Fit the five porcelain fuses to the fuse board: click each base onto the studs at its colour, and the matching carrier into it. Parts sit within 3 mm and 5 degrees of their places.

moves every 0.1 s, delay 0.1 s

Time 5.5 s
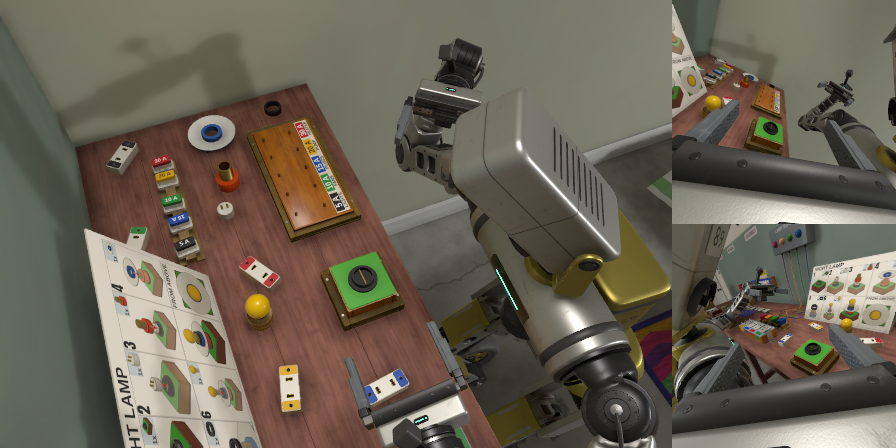C556 R539684406467508406406501533110e545750462 L517685322469507595591474531110e582719231

hold
R500497500 L500498500
R500491500e500491500 L500491500e500491500
R500482500e500483499 L500482500e500482500
R500476500e500476501 L500476500e499476500
R500474500e499473504 L500474500e498476500
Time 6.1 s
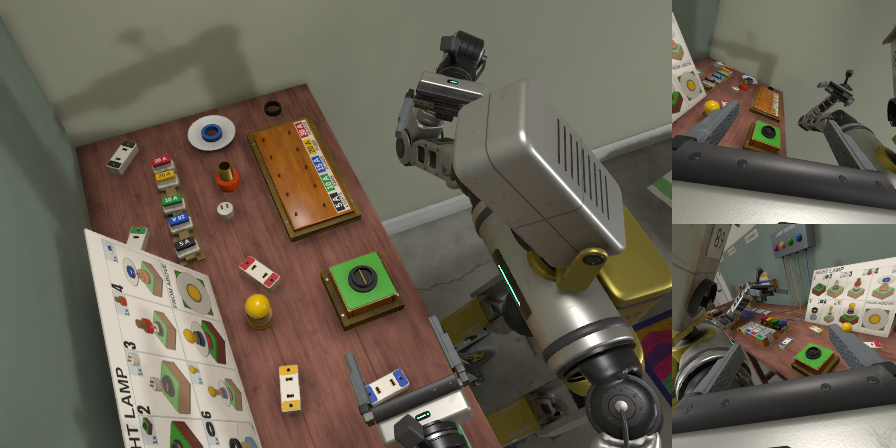C556 R539678406467508406406501533110e545746463 L517679322469507595591474531110e582715231

R500477500e500477502 L500477500e499478500
R500479500e500479500 L500479500e500479500
R500483500e500483497 L500482500e501481500
R500489500e501490494 L500489500e503485500
hold
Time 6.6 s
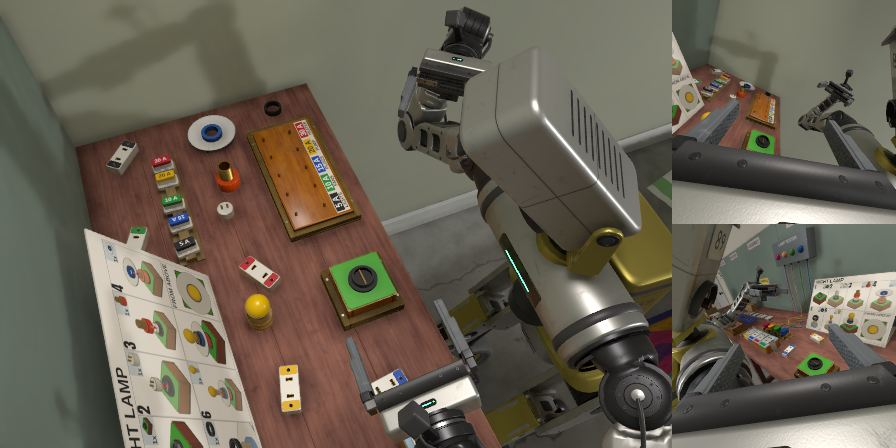C556 R539666406467508406406501533110e544733464 L517667322469507595591474531110e582703231

hold
hold
hold
hold
B496500500
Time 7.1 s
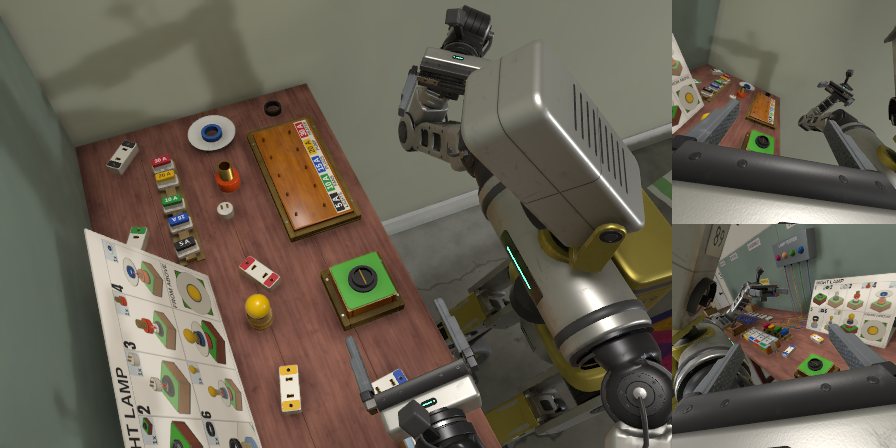C556 R539666406467508406406501533110e545733462 L517667322469507595591474531110e582701231

B483500500
B467500500
B455500500
B452500500
B458500500
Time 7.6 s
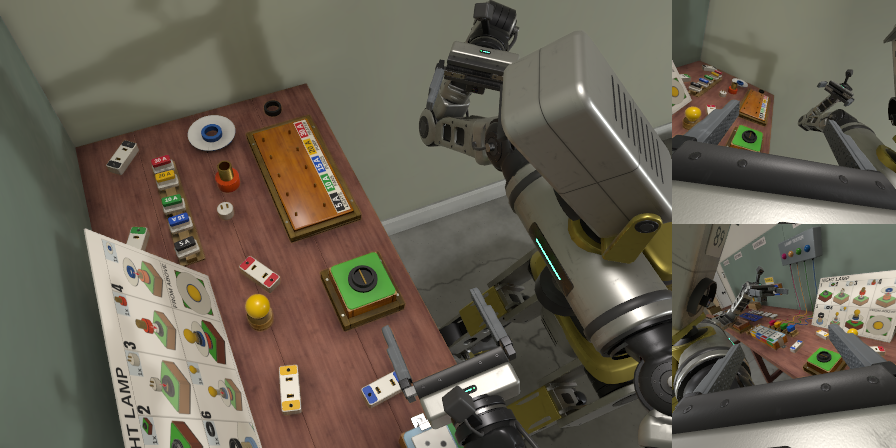C556 R553666410467508406406501533110e556733466 L531667326470507595591474531110e594701235

B472500500
B489500499
B500500493
B502500483
B501500471
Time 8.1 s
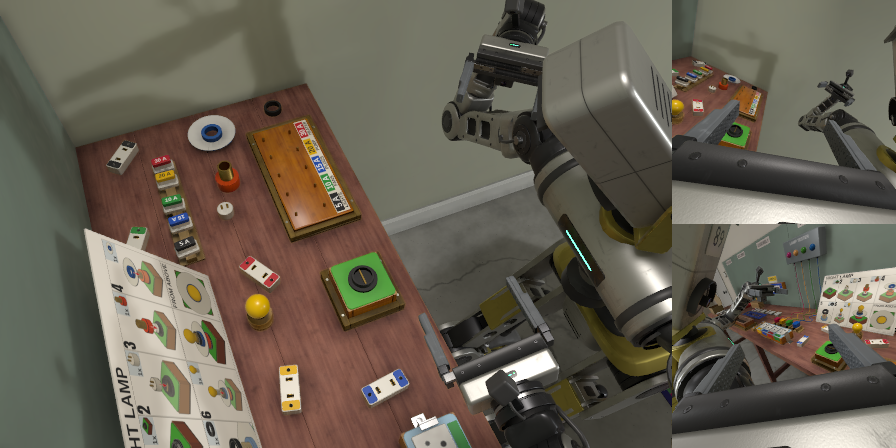C556 R563666414466508406406501534110e569733470 L540667330471507595592474530110e605701239

L501499501 B500500459
R500500501 B500500449
B500500440
L500500501 B500500433
B499500428
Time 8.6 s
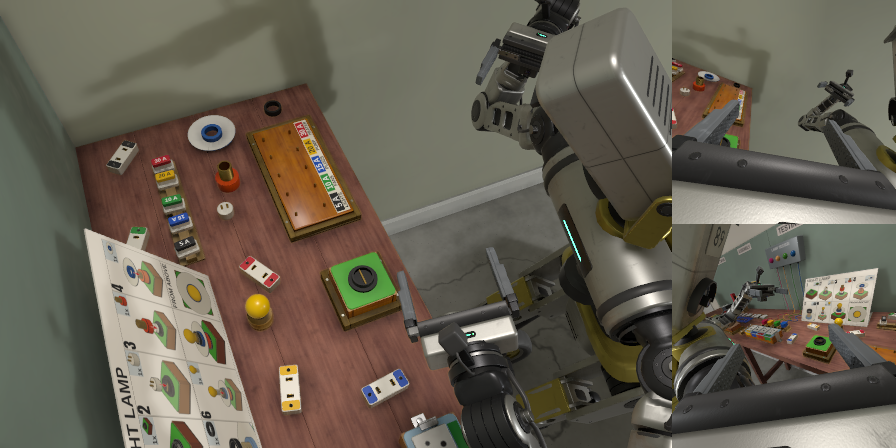C556 R573666423449508414414501551110e587733476 L535667345489507599596474513110e584701242

B499500425
R501500500 B500500423
B500500423
B500500425
B500500429
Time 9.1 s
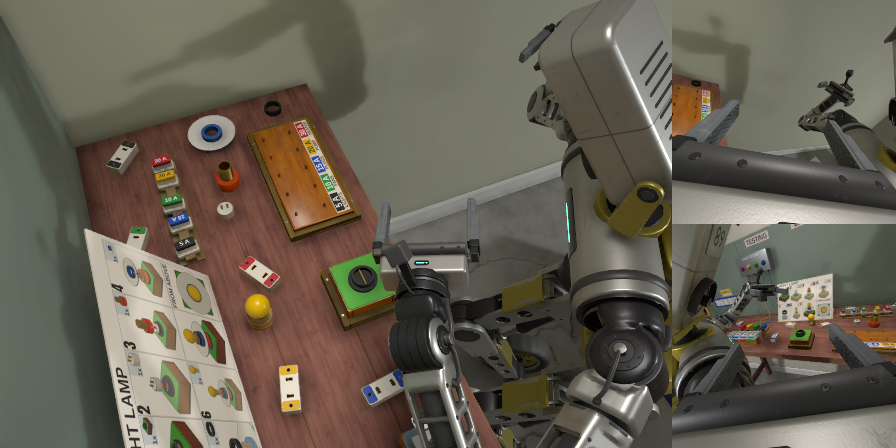C556 R591666433427508432432501573110e619733480 L532667369517507598595474485110e550701257

B500500434
B500500441
B500500450
B500500461
R499500500 L500500499 B500500472
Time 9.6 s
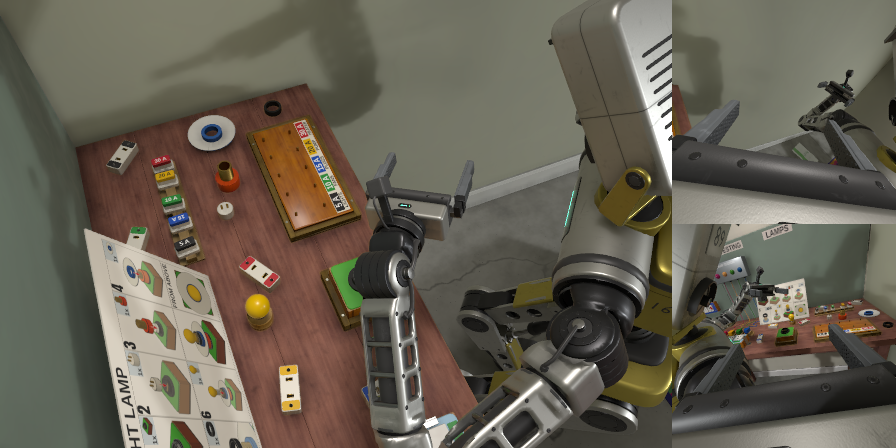C556 R607666437414508450450501587110e646733477 L535667388539507592590474464110e526701276

B500500483
R499500500 L499500499 B502500494
B512500500
B526500501
L498501501 B534500500
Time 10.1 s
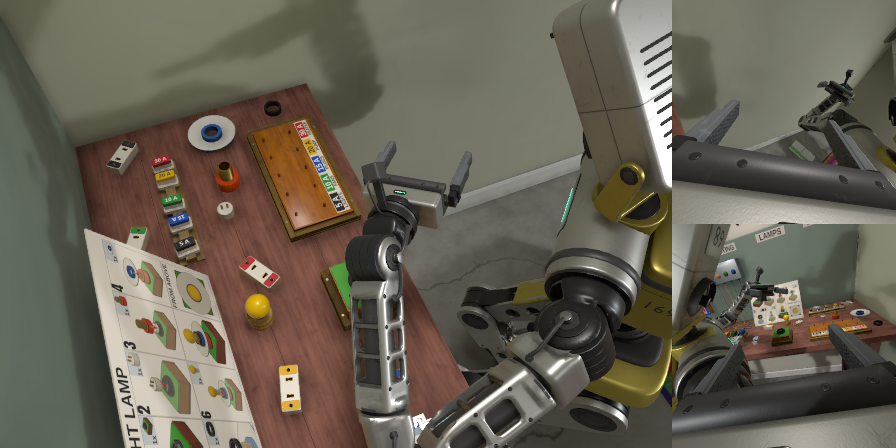C556 R607666439412508454454501589110e650733476 L533667392542507590588474461110e520701281

B530500500
B516500500
hold
B500500499
hold
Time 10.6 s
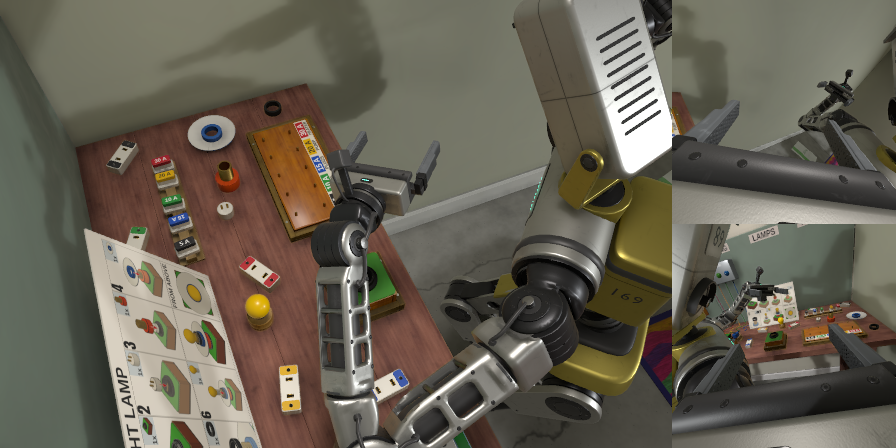C556 R597666444412508454454501589110e640733481 L524667397543507590588474460110e509701286

B503500500
B504500500
B505500500
B506500500
B507500500
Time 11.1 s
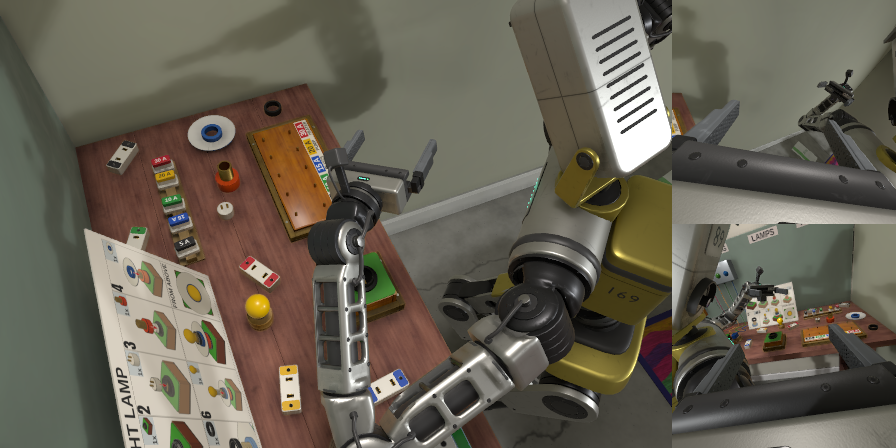C556 R596666445412508454454501589110e639733481 L522667398543507590588474460110e508701287

B507500500
B508500500
B509500500
B509500500
B509500500
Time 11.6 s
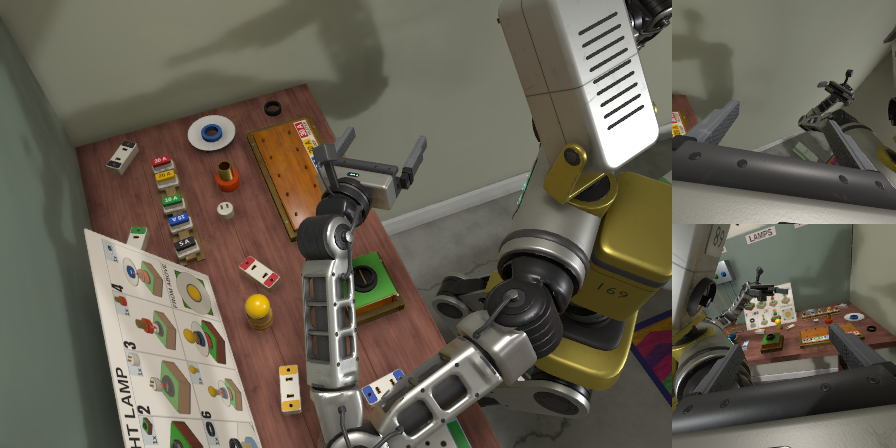C556 R592666446412508454454501589110e635733483 L518667400543507590588474460110e504701289

B510500500
B510500500
B510500500
B511500500
B511500500
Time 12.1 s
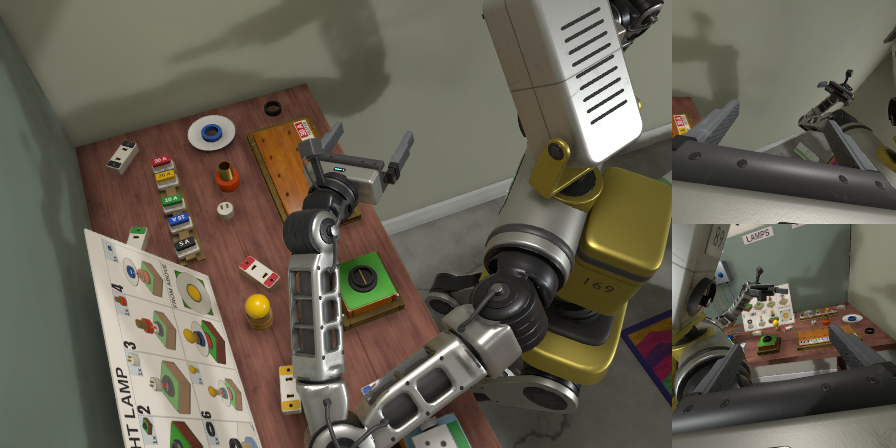C556 R587666449412508454454501589110e630733486 L513667402543507590588474460110e500701291

B511500500
B511500500
B510500500
B510500500
B510500500
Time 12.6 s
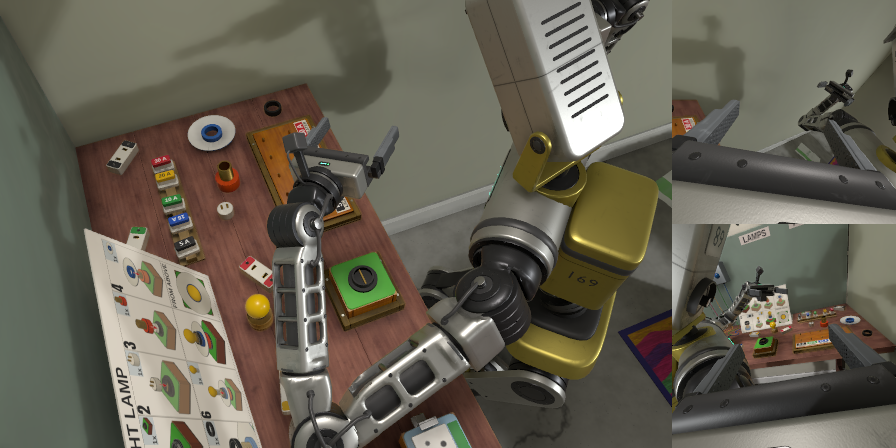C556 R582666451412508454454501589110e625733488 L508667405543507590588474460110e494701294

B510500500
B509500500
B508500500
B508500500
B508500500
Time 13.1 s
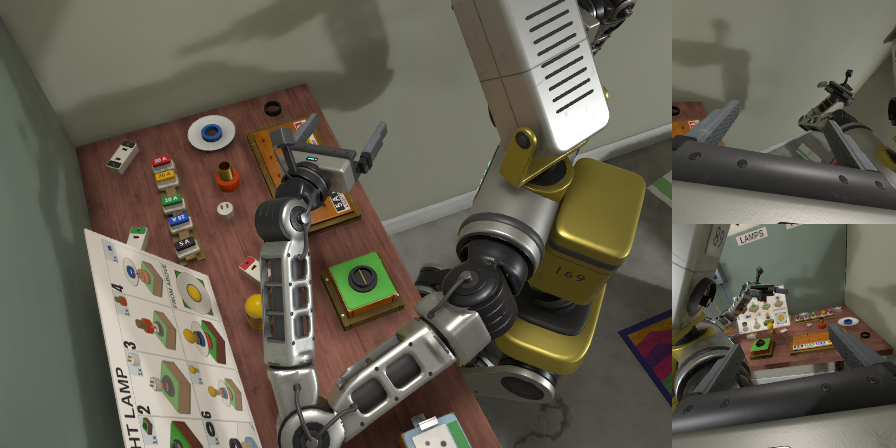C556 R577666454412508454454501589110e620733490 L503667407543507590588474460110e490701296

B507500500
B505500500
B504500500
B504500500
B504500500
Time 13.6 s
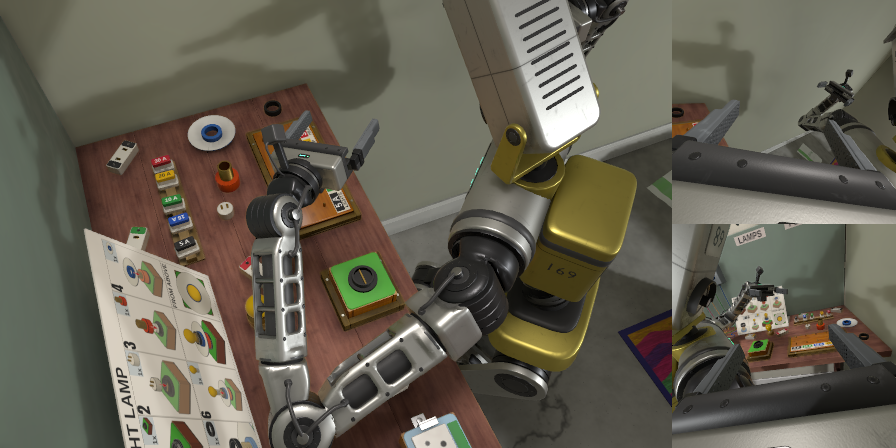C556 R574666455412508454454501589110e617733492 L501667408543507590588474460110e487701298

hold
hold
hold
hold
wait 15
L500497500
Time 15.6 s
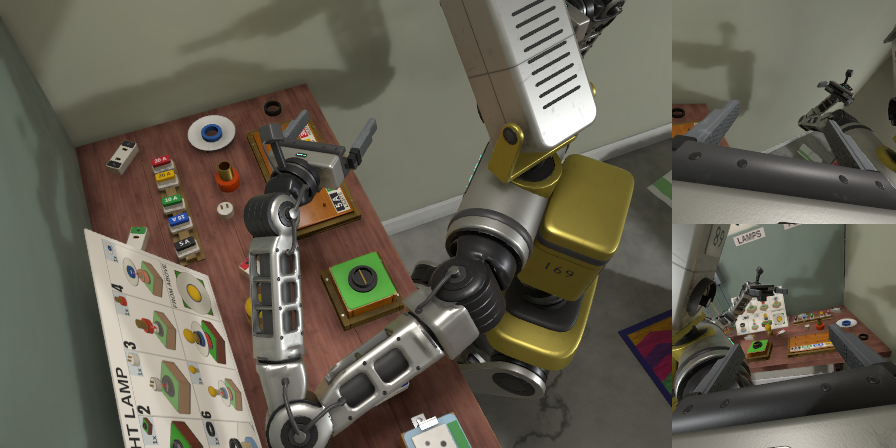C556 R574666455412508454454501589110e616733492 L500667409543507590588474460110e486701298

L499495500500499500500
L496498501499497501500
L493502501498494502500
L488508502497490503500
L484513503495487503500
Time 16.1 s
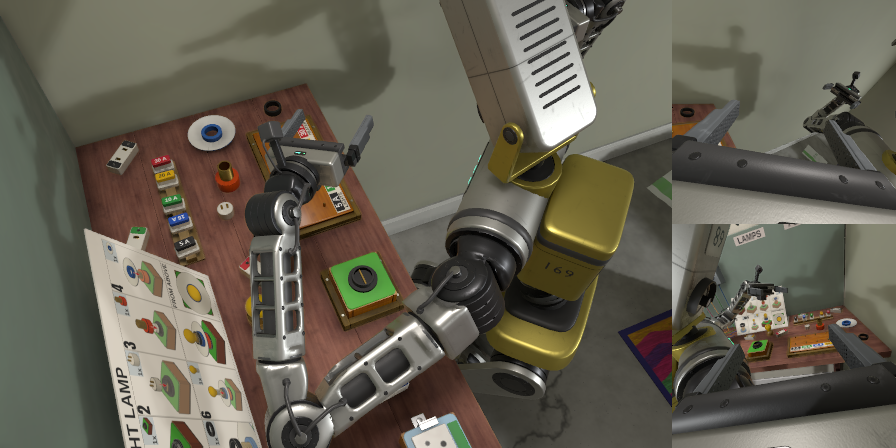C556 R574666455412508454454501589110e616733492 L498667409536510593591475467110e486699297

L482515503494484504500
L481517502494483504500
L480518502494483504500
L479518502493483503500
L479518501493483502500
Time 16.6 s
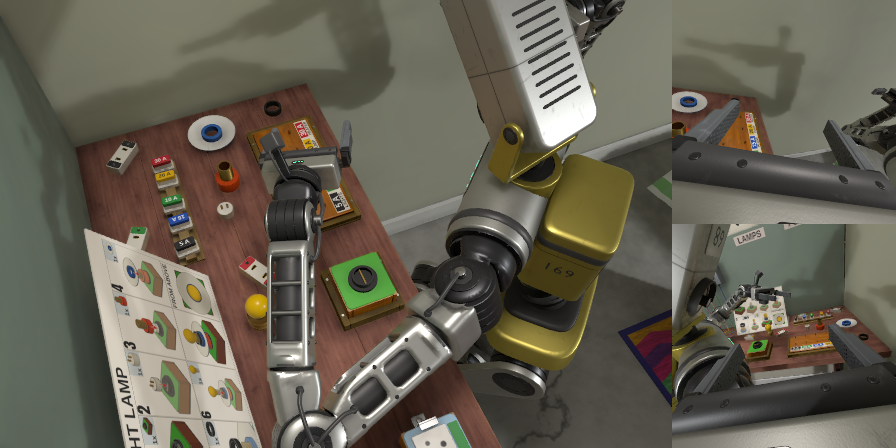C556 R574666455412508454454501589110e616733492 L487676410507522597598480498110e490692291

L479518501492483502500
L480518501492483502500
L480518501492482501500
L479518500493482500500
L479518500493483500500
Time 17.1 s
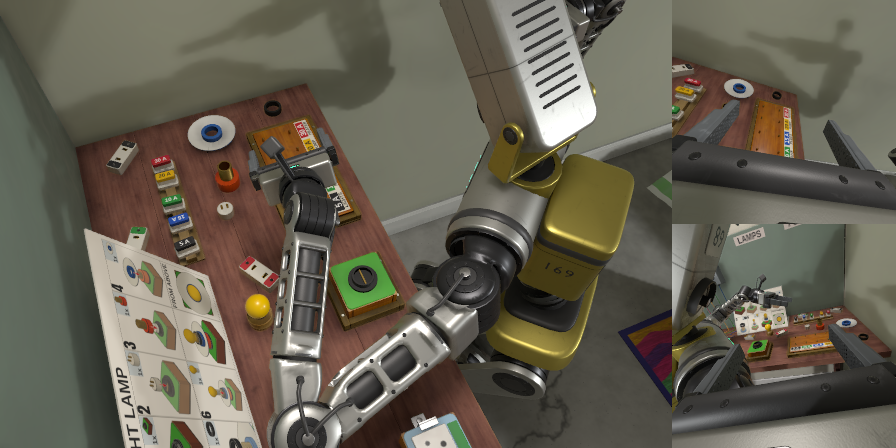C556 R574666455412508454454501589110e616733492 L476686411475536590593484532110e488690292

L479519500492483500500
L479518499492482499500
L480518499493482498500
L481518499493483498500
L481519499492483497500
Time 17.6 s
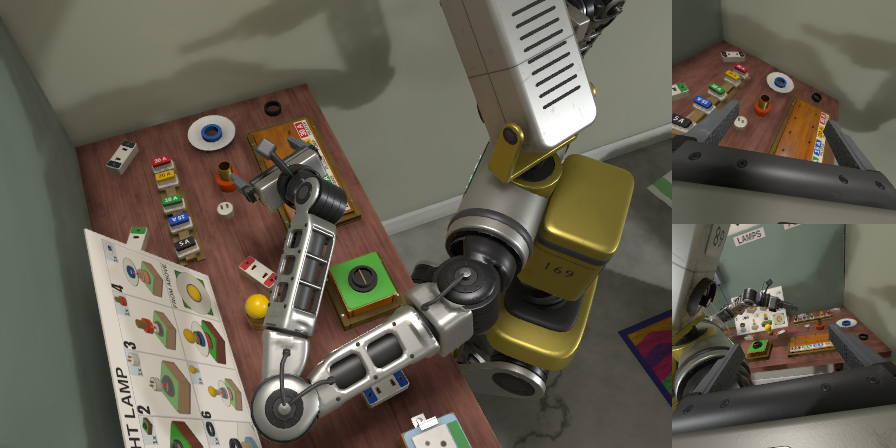C556 R574666455412508454454501589110e616733492 L465696410449548572578489562110e482692302

L481518499492483497500
L481518498493483496500e490499524
L481519498494483496500
L481519498494483495500
L481519498494483494500
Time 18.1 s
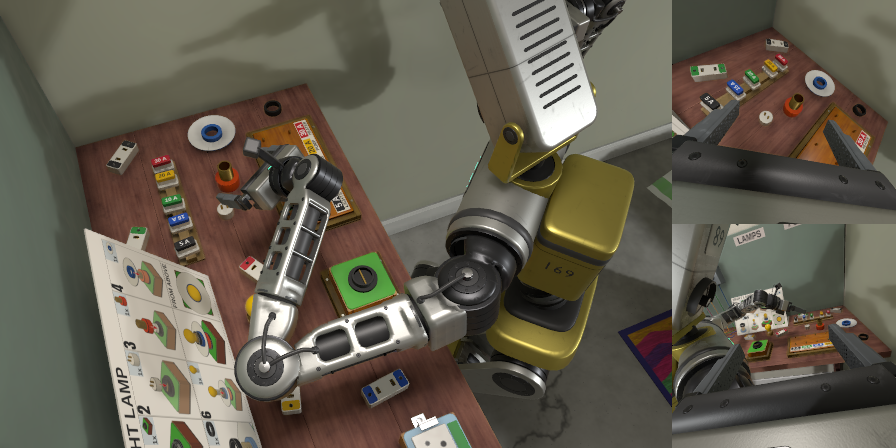C556 R574666455412508454454501589110e616733492 L455706409434559546553494584110e476693315

L478518496494483494500
L475519495495483494496
L468519492496483494500
L461518490496484494493
L454514486497487495500
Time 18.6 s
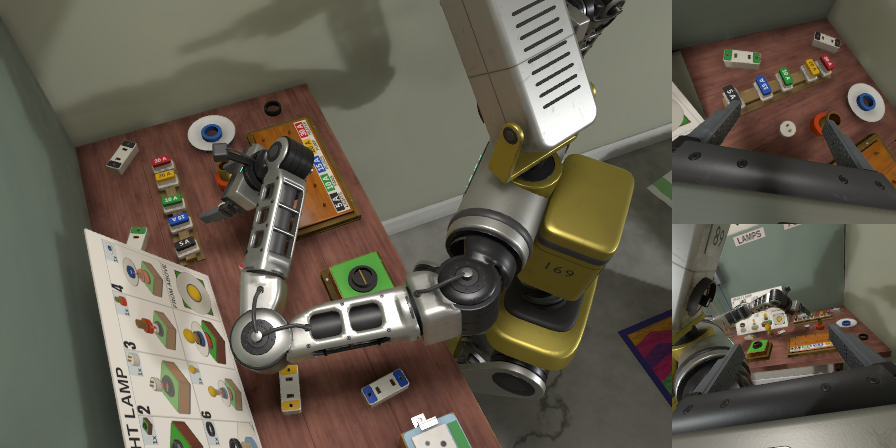C556 R574666455412508454454501589110e616733492 L440716406431571518523498597101e473695326

L451511484498490496495
L449507481499494498500
L450504482500497499496
L453503482500498499500
L459505485500498500500
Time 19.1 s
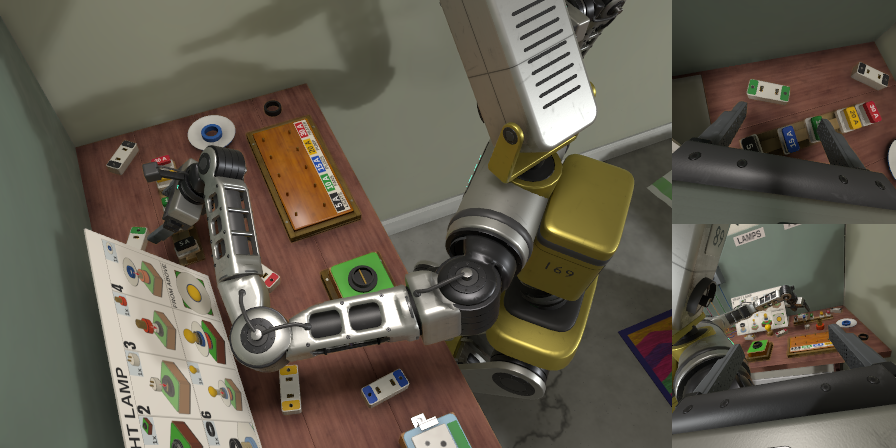C556 R574666455412508454454501589110e616733492 L414721396435575506509500600092e473695326

L471508489
L482510494500500500500
L491511497
L498511500
L500507500
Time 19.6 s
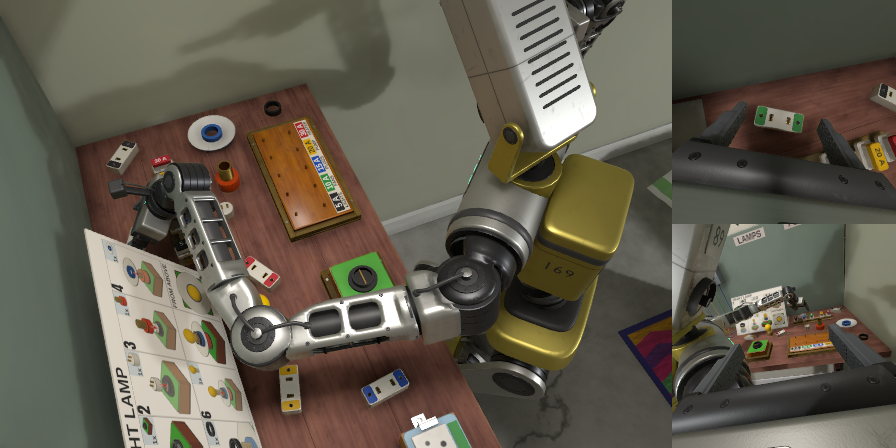C556 R574666455412508454454501589110e616733492 L403726392435576505507500600092e473696327

hold
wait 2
L497504500
L493510499
L492517500
L494521500500499500500
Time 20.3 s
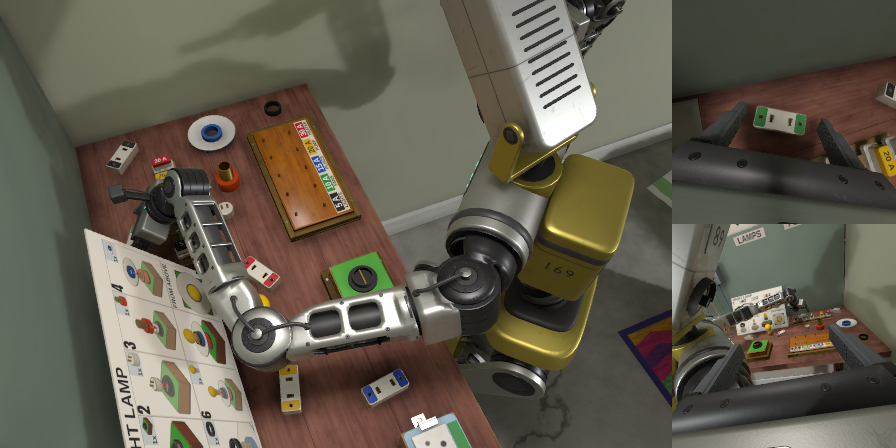C556 R574666455412508454454501589110e616733492 L401729392435576505507500600092e473698327

L497520501
L498514500
L499507500
hold
hold
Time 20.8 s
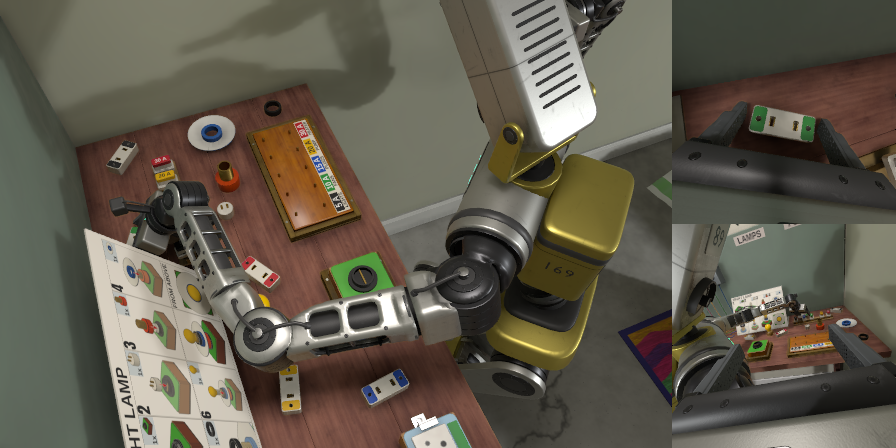C556 R574666455412508454454501589110e616733492 L399738392435576504506500600092e474701329

hold
L500500500500500500460
L500500500500500500460
L500500500500500500460
L500500500500500500490
L500497500500500500490
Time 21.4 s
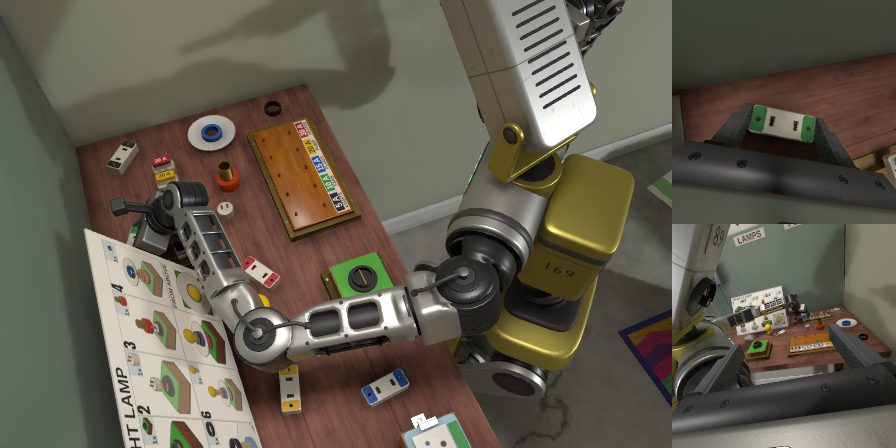C556 R574666455412508454454501589110e616733492 L399738392435576504506500600076e474701329

L500493500500500500490
L500483500
L500473500
L503467501500501501500e497482498
L508467503500503500500e498483496
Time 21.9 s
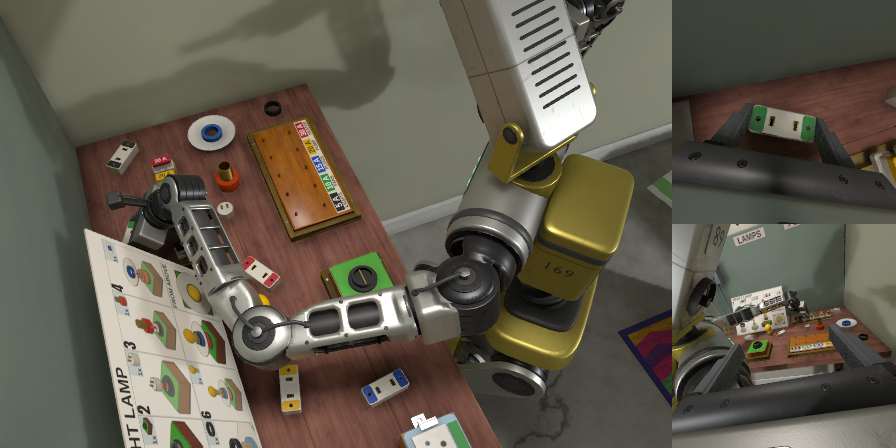C556 R574666455412508454454501589110e616733492 L399731392435576504506500600076e473698329

L516472506500507500500
L526480511500511500500
L535489515500514500500
L541496518500517500500
L544502518500518500500
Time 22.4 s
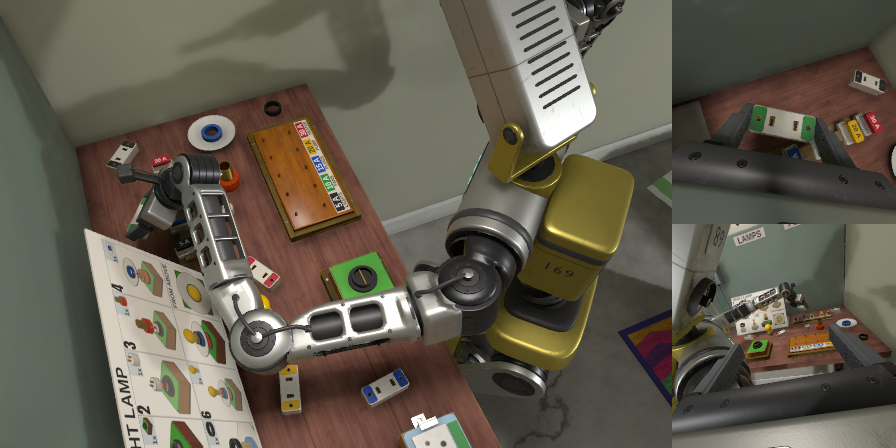C556 R574666455412508454454501589110e616733492 L410719397436575514522500598076e473693324

L545504518500518500500
L545504518500518499500
L545503518500518499500
L545503518500518500500
L545504517500518500500
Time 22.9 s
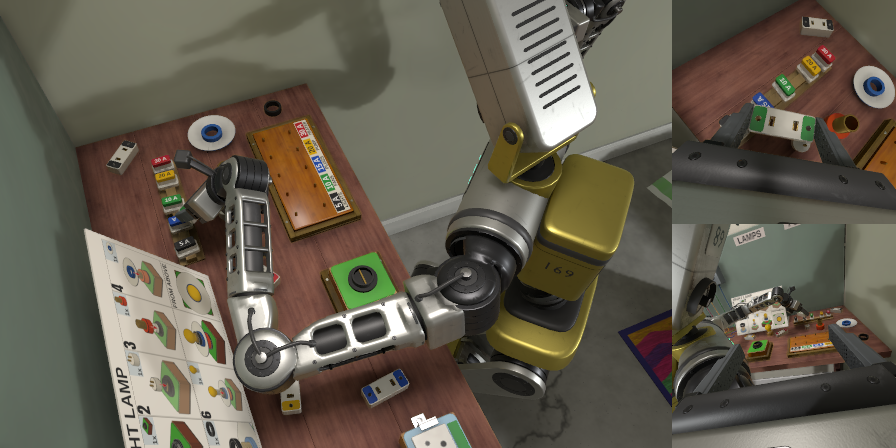C556 R574666455412508454454501589110e616733492 L434720407444576535553500585076e475695318

L545504517500518499500
L545503517500518499500
L546503517500518500500e499501503
L545503517500518500500e498499505
L543503516500517500500
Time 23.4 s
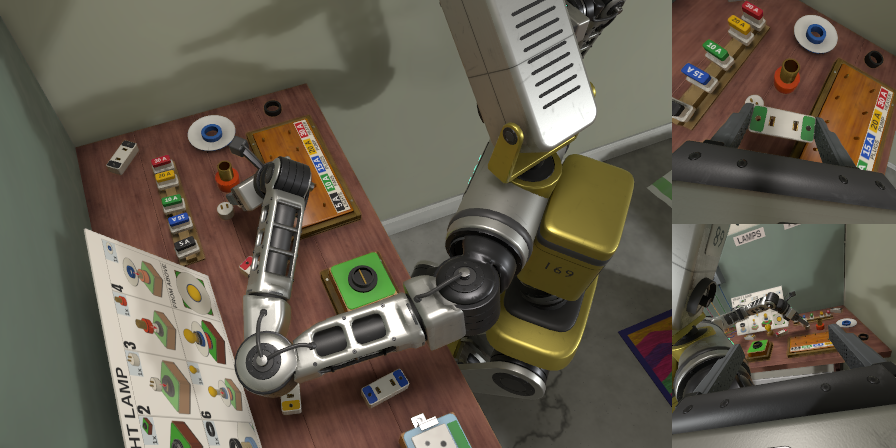C556 R574666455412508454454501589110e616733492 L459722416459576551578500562076e475697318

L540504515500515500500
L534505512500513500500
L525505509501510499500
L515506505501506499500
L506507502
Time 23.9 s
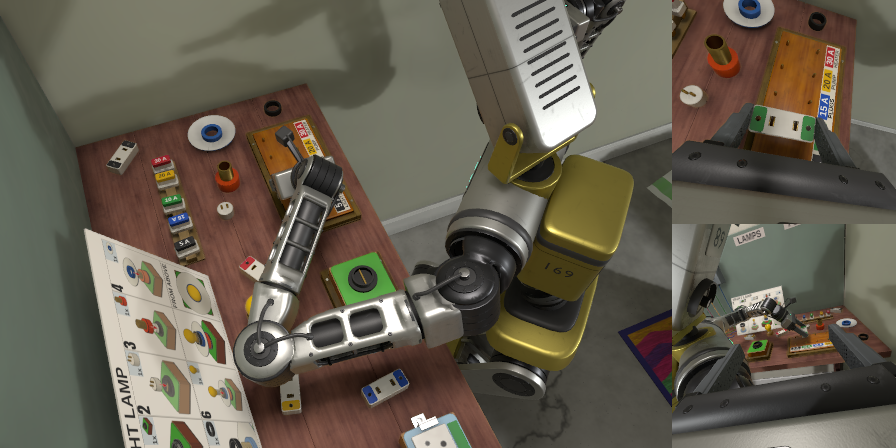C556 R574666455412508454454501589110e617733493 L478724424474575560592500540076e474699323

L502505500
hold
L500500500
hold
hold
L498503502
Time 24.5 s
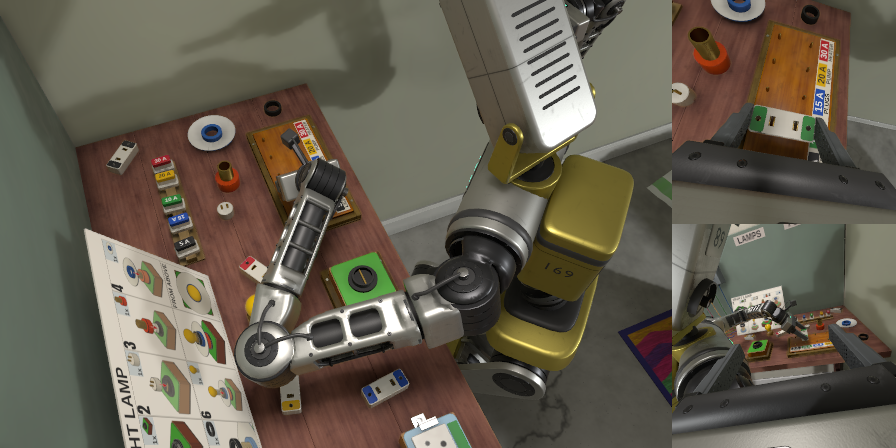C556 R574666455412508454454501589110e617733493 L480726424475575561593500538076e475700323

L498505504499500500500
L499507503
L499508502
L499509500
L500510500
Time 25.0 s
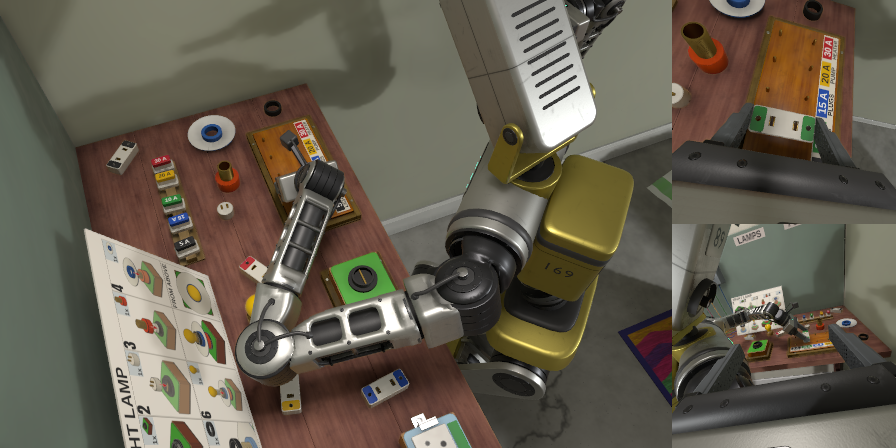C556 R574666455412508454454501589110e617733493 L479729426475576561593500538076e475702324

L500515499
L500520499497500498500
L500523499
L500526499
L500527499
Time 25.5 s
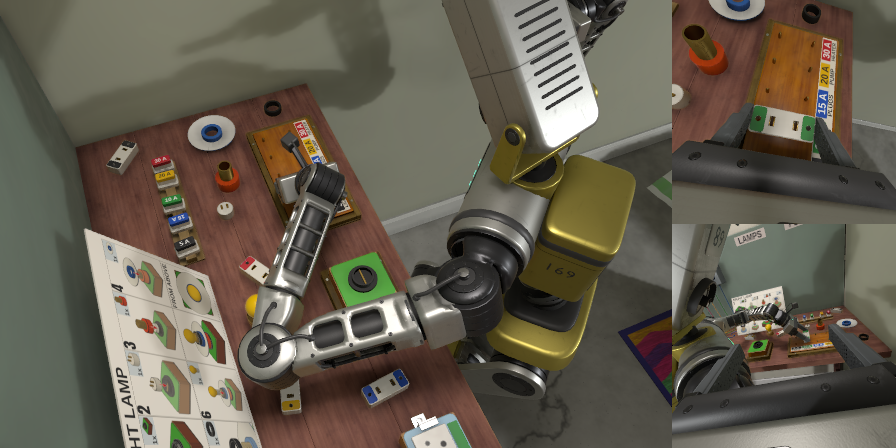C556 R574666455412508454454501589110e616733492 L479729426475574562593500538076e475703323

hold
hold
L500523499
L500517499
L500509499
L500500499497500498500
